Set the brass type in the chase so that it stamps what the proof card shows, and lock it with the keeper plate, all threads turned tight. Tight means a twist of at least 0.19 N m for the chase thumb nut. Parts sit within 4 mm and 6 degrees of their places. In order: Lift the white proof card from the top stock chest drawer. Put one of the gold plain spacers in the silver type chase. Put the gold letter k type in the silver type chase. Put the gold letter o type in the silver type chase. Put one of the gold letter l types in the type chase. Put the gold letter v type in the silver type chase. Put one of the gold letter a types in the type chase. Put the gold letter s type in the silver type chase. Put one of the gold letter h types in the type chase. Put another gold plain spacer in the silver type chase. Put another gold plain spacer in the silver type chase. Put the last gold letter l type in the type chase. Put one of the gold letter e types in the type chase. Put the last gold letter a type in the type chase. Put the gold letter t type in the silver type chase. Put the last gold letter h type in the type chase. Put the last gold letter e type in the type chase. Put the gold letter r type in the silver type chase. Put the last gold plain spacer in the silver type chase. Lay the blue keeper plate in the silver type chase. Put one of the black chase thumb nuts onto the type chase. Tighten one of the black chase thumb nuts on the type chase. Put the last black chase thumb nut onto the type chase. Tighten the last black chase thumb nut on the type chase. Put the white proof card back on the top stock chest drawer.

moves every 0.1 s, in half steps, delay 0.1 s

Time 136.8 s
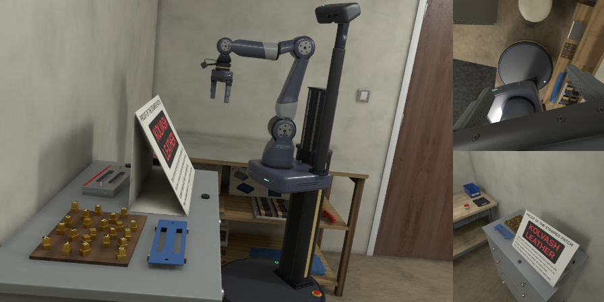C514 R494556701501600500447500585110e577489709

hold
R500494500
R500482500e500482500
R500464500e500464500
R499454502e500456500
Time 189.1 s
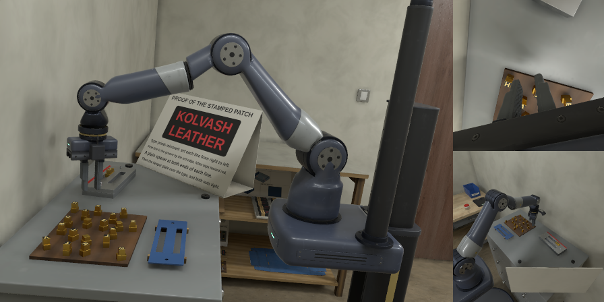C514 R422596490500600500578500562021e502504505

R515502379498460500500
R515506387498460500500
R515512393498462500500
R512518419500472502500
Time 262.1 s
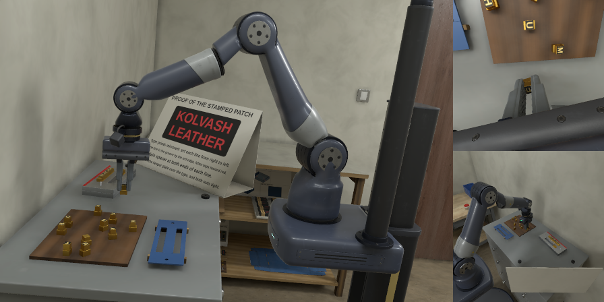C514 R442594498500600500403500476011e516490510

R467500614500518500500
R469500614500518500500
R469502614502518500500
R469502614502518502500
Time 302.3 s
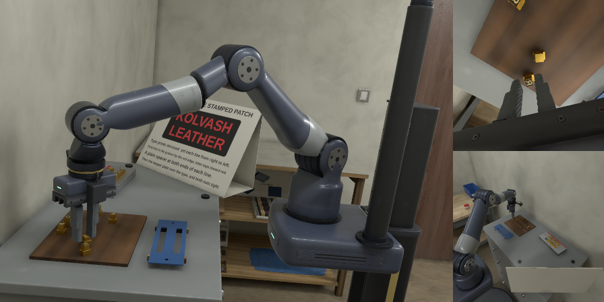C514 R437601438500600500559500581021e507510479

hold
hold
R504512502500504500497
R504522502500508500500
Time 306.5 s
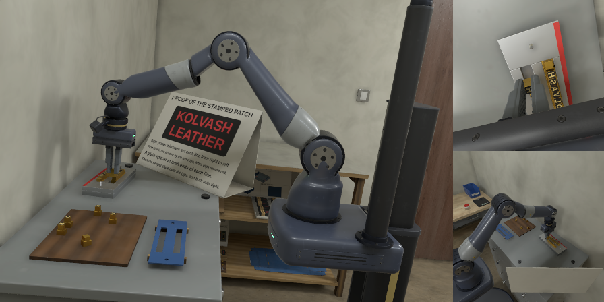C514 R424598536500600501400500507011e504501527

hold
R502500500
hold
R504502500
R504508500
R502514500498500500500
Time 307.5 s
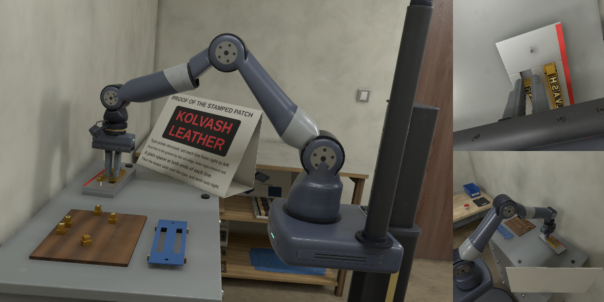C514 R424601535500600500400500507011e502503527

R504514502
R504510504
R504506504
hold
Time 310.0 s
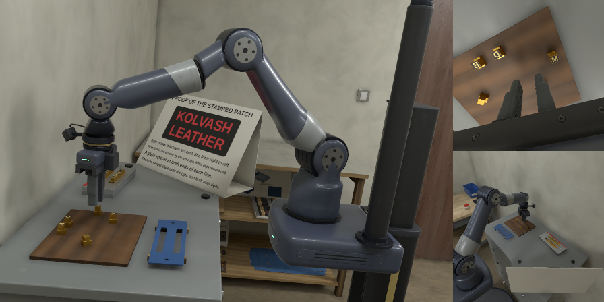C514 R432596470500600501522499598021e508501496

R516514407498574500500
R511520435498552500500
R506518466498530500500
R506510490498512500500
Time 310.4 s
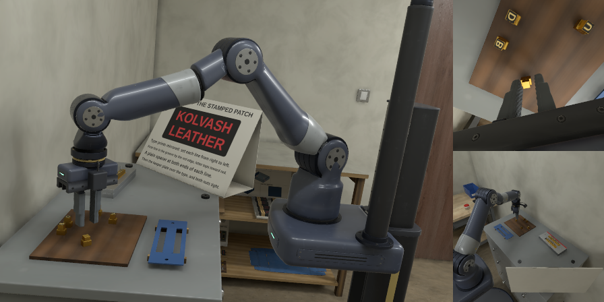C514 R434600449500600501569499572021e507507485

R504502500
hold
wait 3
R504500504
hold
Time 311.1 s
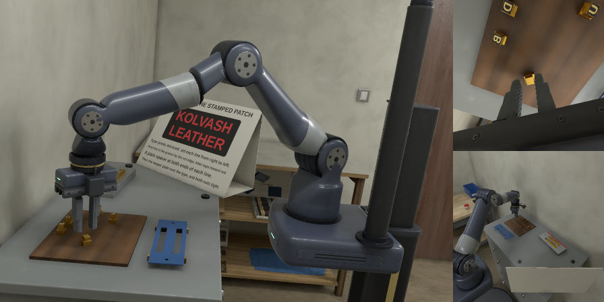C514 R435601447500600500573500569021e507508484

hold
R502500504
hold
R504502504500500500497
R504510502500504500500
R504518502500508500500
R504522502
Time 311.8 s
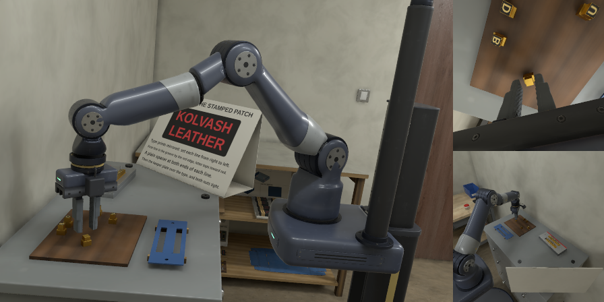C514 R435602448500600500573500568021e506508484

R504522502
R502516502
R502506502500500502491
hold
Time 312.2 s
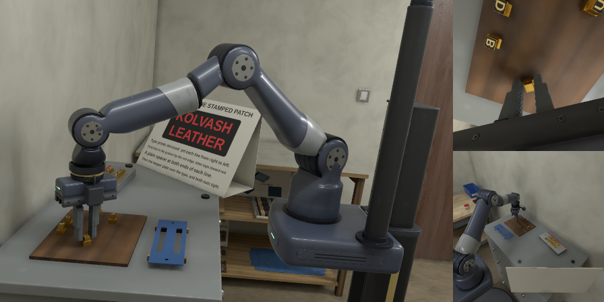C514 R435606447500600500575499566018e505510484

R504500504500500500496
hold
R504498502500500500496
R504490502500500500504
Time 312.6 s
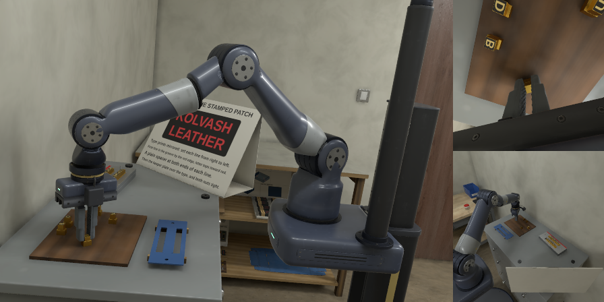C514 R435606448500600501575500566011e505510484

R504480502
R502468504
R502462506498498500500
R501464520500486500500
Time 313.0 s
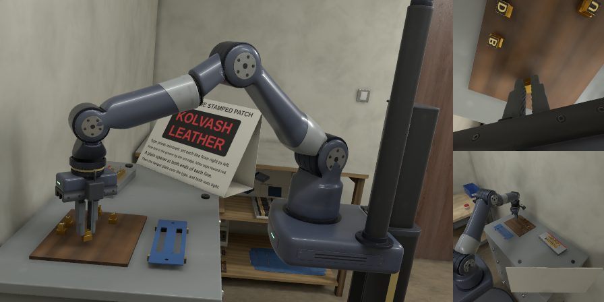C514 R435602447500600501575499566011e506508484

R500470540500470500500
R495478570500446500500
R490484599500426500500
R487492613500414500500
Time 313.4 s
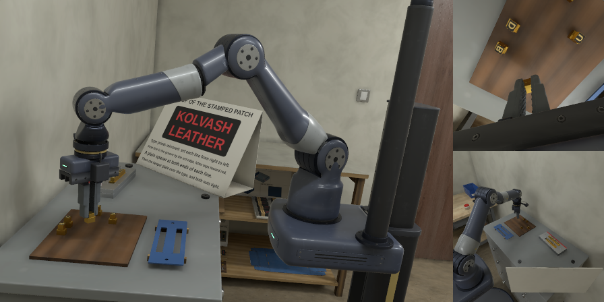C514 R434595456500600500557500582011e508503489

R487496621500406502500
R487498621502404502500
R487500621502404502500
R488500623502404500500
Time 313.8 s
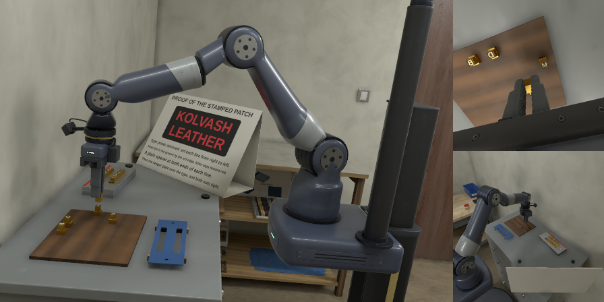C514 R430594481500600500492500600011e508499502

R488500623502404500500
R487502621502404500500
R489504619502404500500
R489506613500410502500
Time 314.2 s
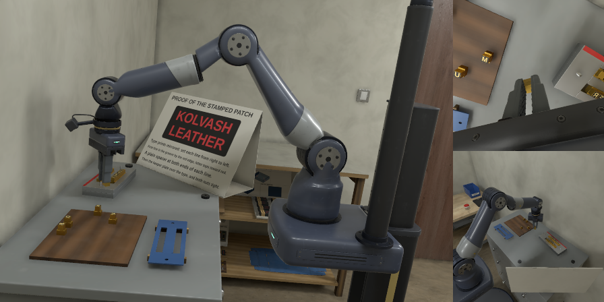C514 R427594508500600500428500569011e507498514

R491510603500418502500
R492516582502434502500
R496520552502456500500
R501514522502480500500
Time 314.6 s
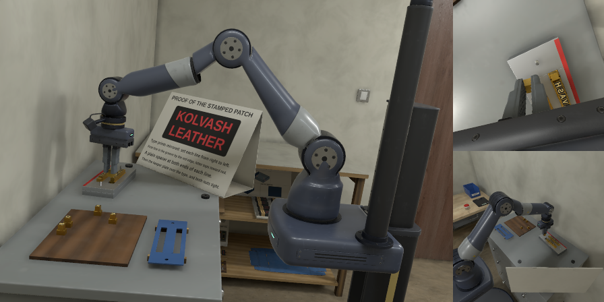C514 R424596530500600499401500516011e504500524

R502504508
hold
hold
hold
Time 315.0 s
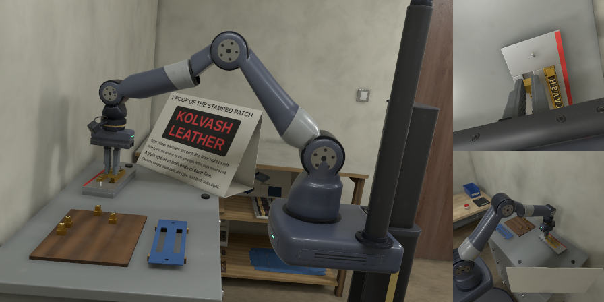C514 R424598533500600500400500507011e503502525

hold
R504502498
R504502496
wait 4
R504504500500498500500
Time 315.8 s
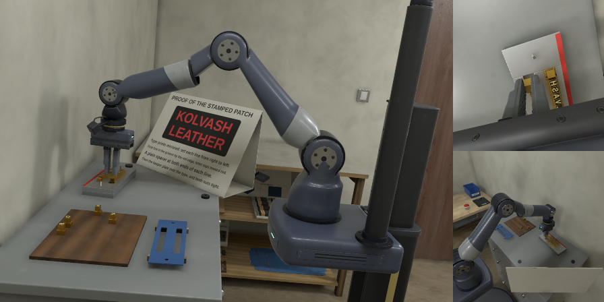C514 R424598532500600500400500507011e503502525

R504508500
R502514502
R502518502
R504520500
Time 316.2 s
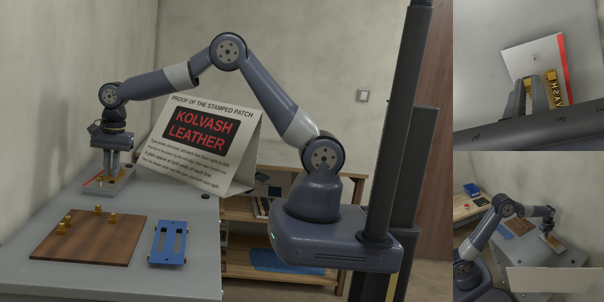C514 R424600532500600500400500506011e503502525

R504518500
R504516502
R502516500
R502510500
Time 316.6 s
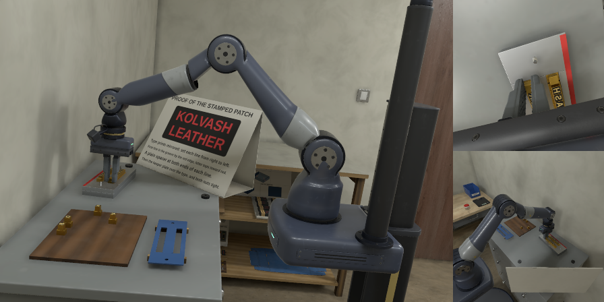C514 R424604532500600500400500506011e502504525

hold
hold
R504502502
hold
hold
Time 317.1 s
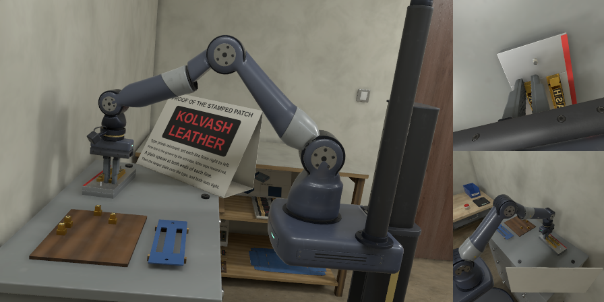C514 R424605532500600500400500506011e501504525

hold
hold
R502502500500500500510
R502502500500500500507
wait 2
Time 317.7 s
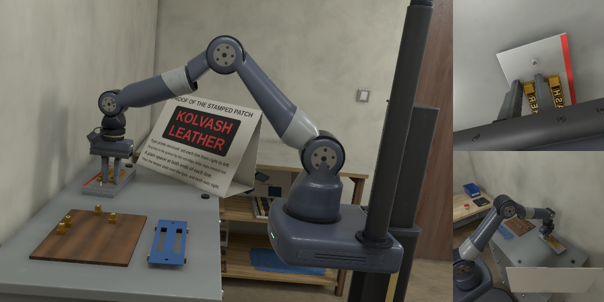C514 R424605532500600500400500506021e501504525

R504498500
R504486500
R506474498500500502540
R513472487500500502540
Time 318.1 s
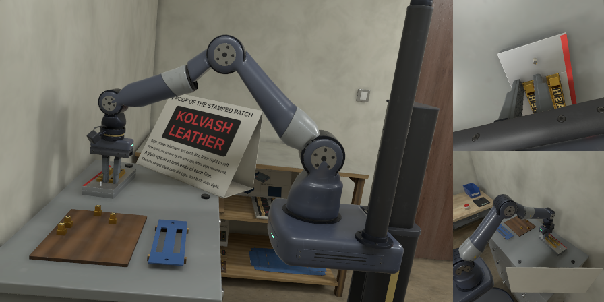C514 R424603532500600500400500506018e501504525

R523474473500498500540
R540480450500498500540
R555484429498496500540
R564490417498496500537
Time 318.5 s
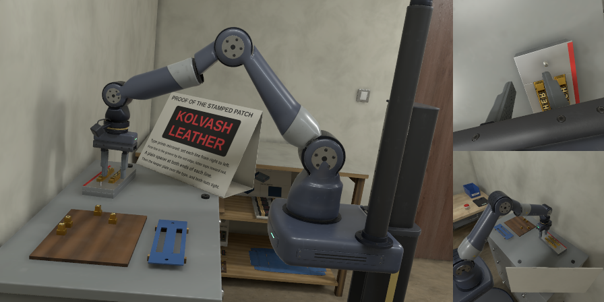C514 R429598526500600500400500505047e507498522

R566498413500496500500
R568500411500496500500
R568500411500496498500
R568500411500494498500
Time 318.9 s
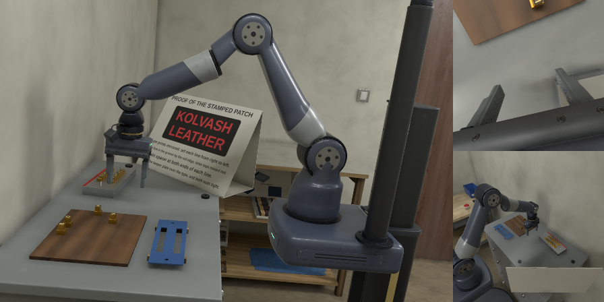C514 R442596507499600500400499502083e516490514

R566502413498494500500
R568502411498496500500
R570502411500496500500
R568502413500496500500
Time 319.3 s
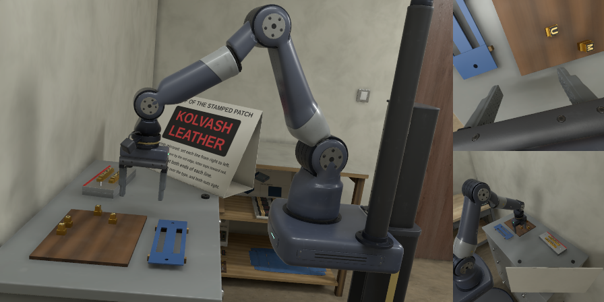C514 R457596487499600500400499498084e525485506

R568502413498496498500
R564508417498494498500
R559514423
R547522442
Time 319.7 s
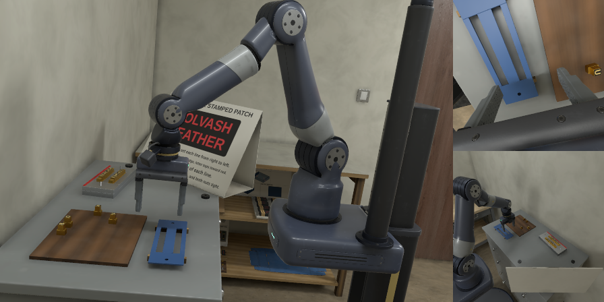C514 R471597468500600500400500495084e531483498

R530524463500498500500
R515516483
hold
hold
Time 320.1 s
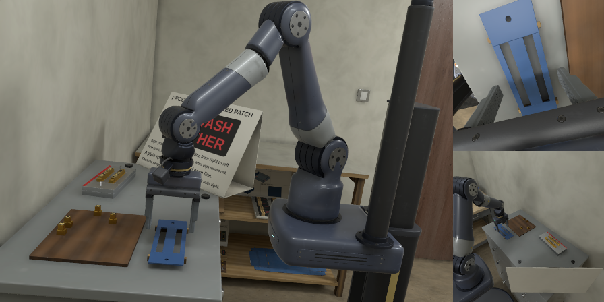C514 R477601459500600501400500493084e532484493

hold
R502502502
hold
hold
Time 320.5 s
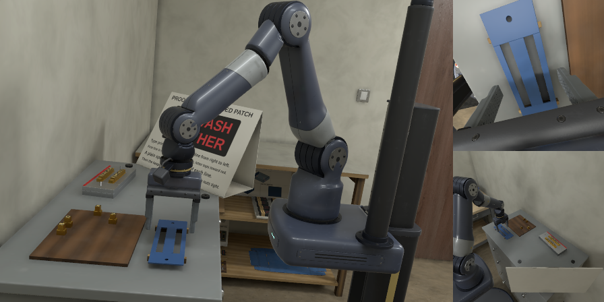C514 R478601459500600500400500493084e532484493

R502502504
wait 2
R502500502
hold
R502506502
R504520504
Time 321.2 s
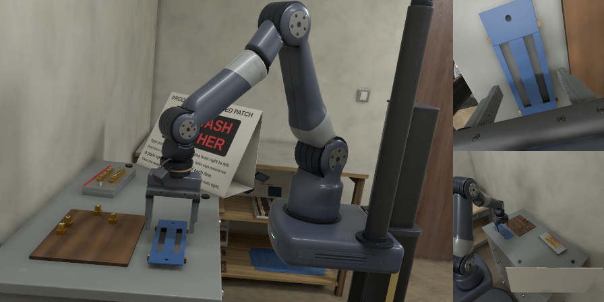C514 R477602459500600500400500493084e532484493

R504528504
R502530502
R502524502
R504514502
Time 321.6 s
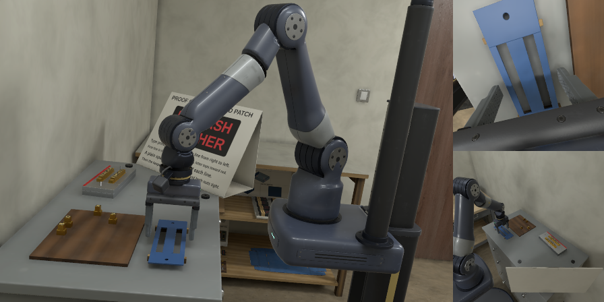C514 R478607459500600500400500493084e529486491

R502504502498500500500
R502502502
hold
hold
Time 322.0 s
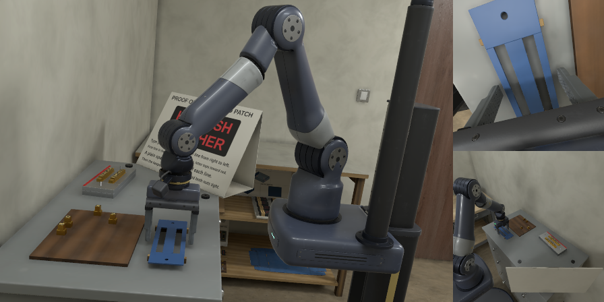C514 R477608459500600500400500493084e529487491

R504500502500500500474
hold
hold
hold
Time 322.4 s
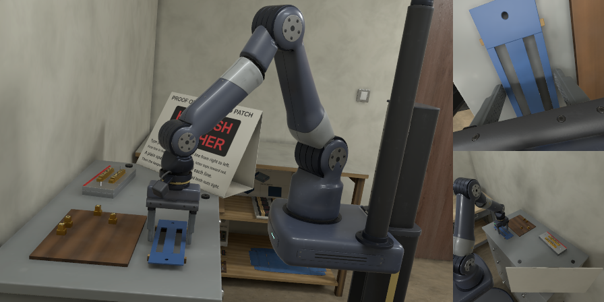C514 R478608459500600500400500493070e529487491

hold
hold
R502494502
R502484502
R502470502
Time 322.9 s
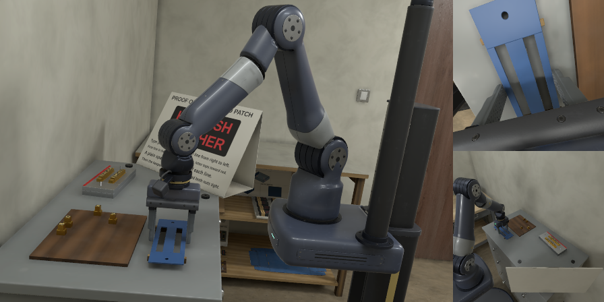C514 R478608459500600500400500493069e529486491

R502458502
R498458508
R489470523500502500500
R474482545
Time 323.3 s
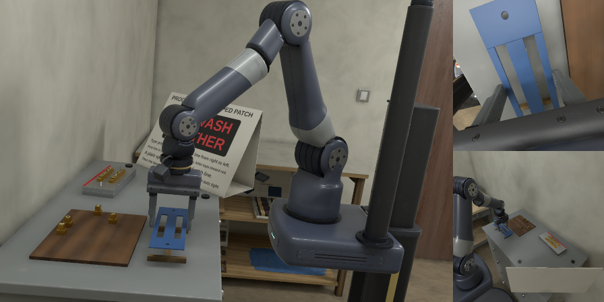C514 R477600460500600500400500493069e533483494

R459488568500504500500
R448492584
R444496593500504500500
R442498595500504502500
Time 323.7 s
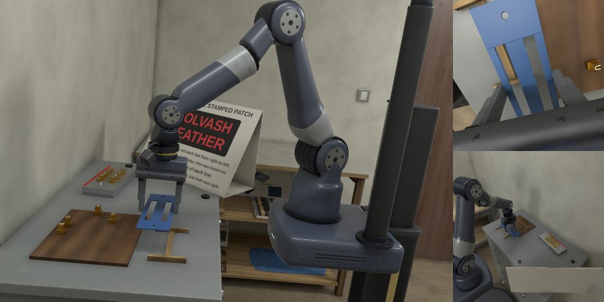C514 R467597476501600499400501496069e530483500

R442500595502504502500
R440500597502504502500
R440500597502504500500
R442500595500504500500
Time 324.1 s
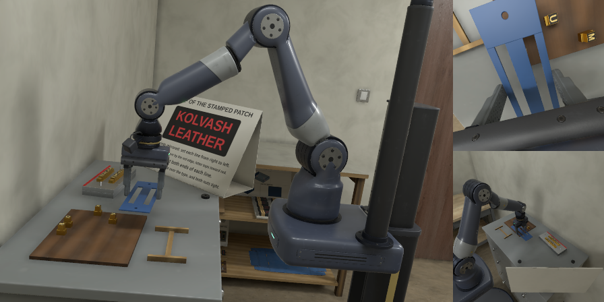C514 R453597496500600500400500499069e523485508

R440500597500504502500
R440500597500504502500
R444500595502504500500
R442498595502504500500
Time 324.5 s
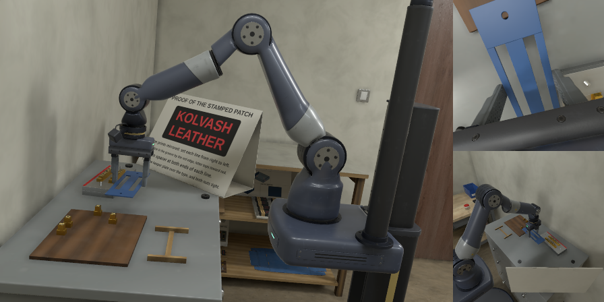C514 R440597517500600499400500502069e515490517

R440498595500504502500
R444500591500504502500
R448502588
R457504572500504502500
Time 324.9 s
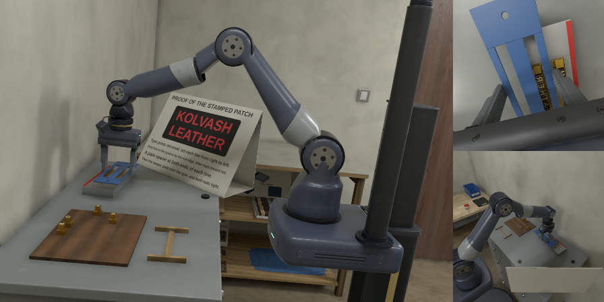C514 R427597537500600499400500505069e506499527

R470504551
R485506527
R496510510502500500500
R502512502
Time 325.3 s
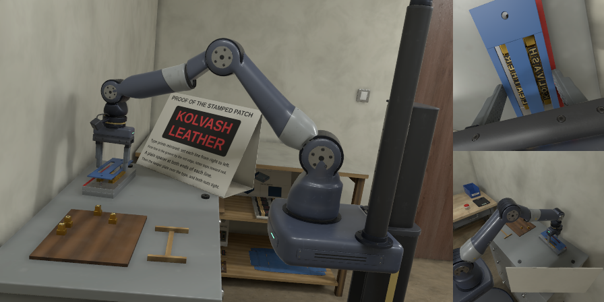C514 R420599547500600499400500506069e501506532

R502510498
hold
R504500500
hold
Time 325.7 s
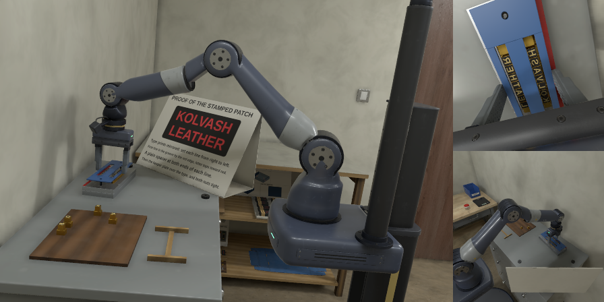C514 R420601547500600500400500506069e500507533

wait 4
R504498498
hold
hold
hold
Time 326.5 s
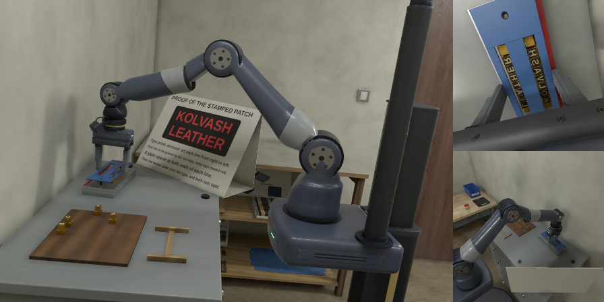C514 R420601547500600500400500506069e500507532

R504500500
R506502500
R506506500498500502500
R504508500
R502508500
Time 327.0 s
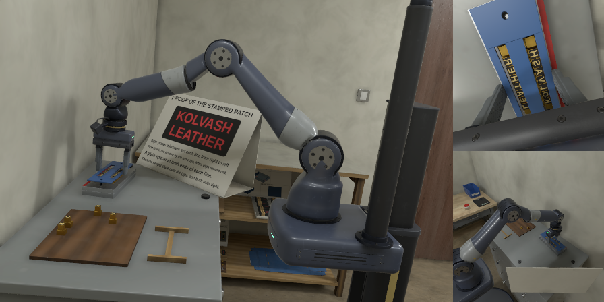C514 R421602547499600499400499506069e500507533

R502510500
R504510500
R504510502
R504508500
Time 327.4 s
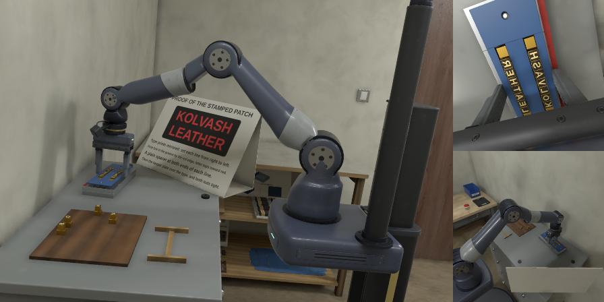C514 R421604547499600499400499506069e499507533

R504508500
hold
R504504500500500500500
hold
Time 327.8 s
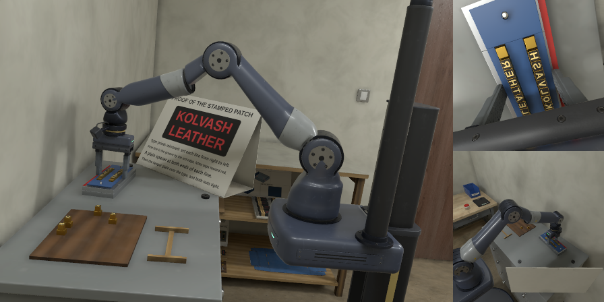C514 R421605547500600499400500506069e499508533

hold
R504496500
R504486500
R504480500
R504482500
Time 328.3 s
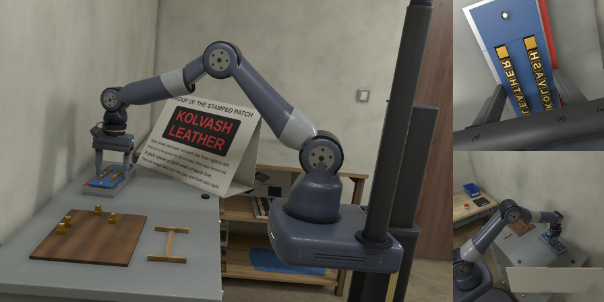C514 R421604547500600499400500506069e499508533

hold
hold
hold
R502498502
hold
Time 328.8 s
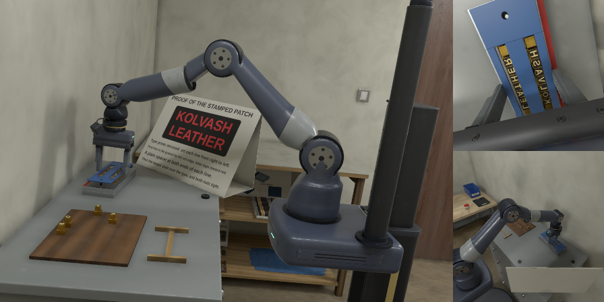C514 R421601547499600499400500506069e500507533

R502500500
R502504500
R502508500
R504510500
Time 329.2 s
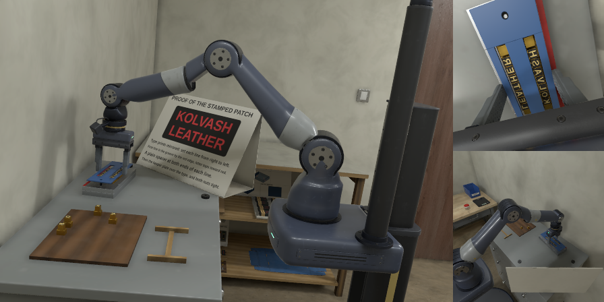C514 R420602547500600499400500506069e500507533

R504512500
R504516500
R504494500
hold
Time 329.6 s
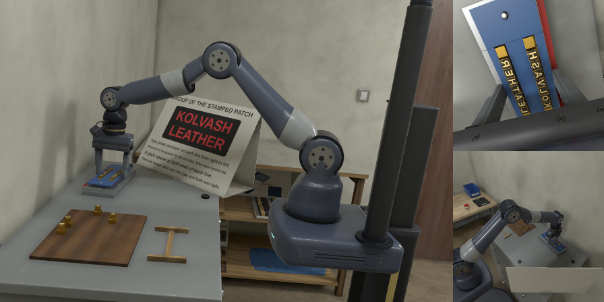C514 R420604547500600499400500506069e499508533

hold
hold
hold
hold
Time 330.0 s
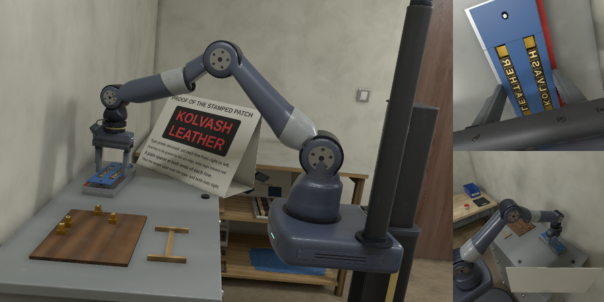C514 R420602547499600499400500506069e500507533

R504494500
R504490500
R504490500
R504494500
hold
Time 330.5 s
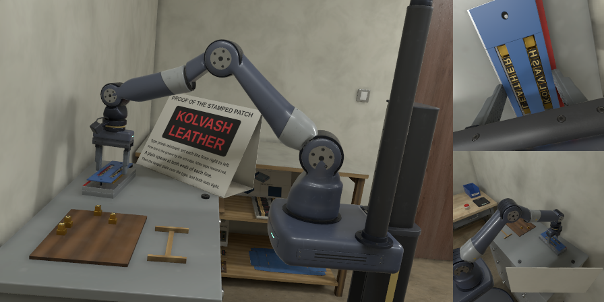C514 R420601547499600499400500506069e500507533

R502498502
hold
hold
hold
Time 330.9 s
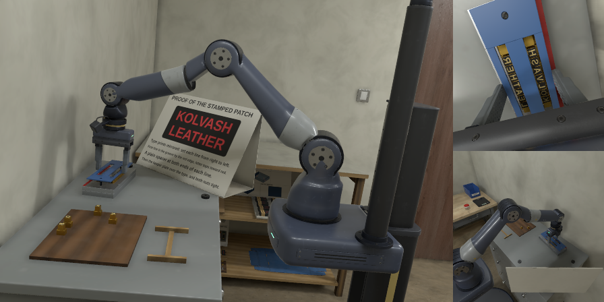C514 R420600547499600499400500506069e500507533

R504502500500498502500
R506504500
R506506500
R504508500
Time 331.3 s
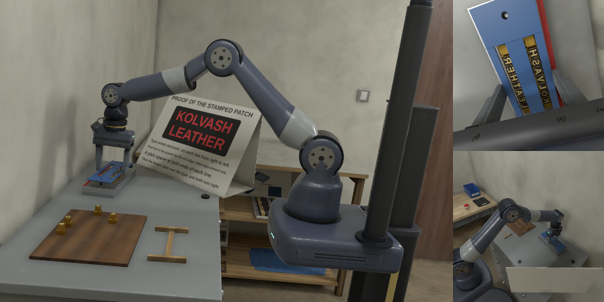C514 R421601547499600499400499505069e500506533

R502510500
R502510500
R504508500
R504508500
